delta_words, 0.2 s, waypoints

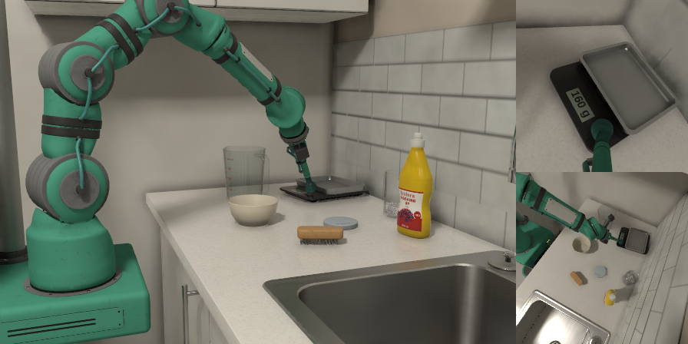R 146 306 1444, 26 76 59, 93 -37 6, 40. Camera 345, 0 18 98, 100 0 0

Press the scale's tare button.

R left 1 up 21 near 45 tipaway 0
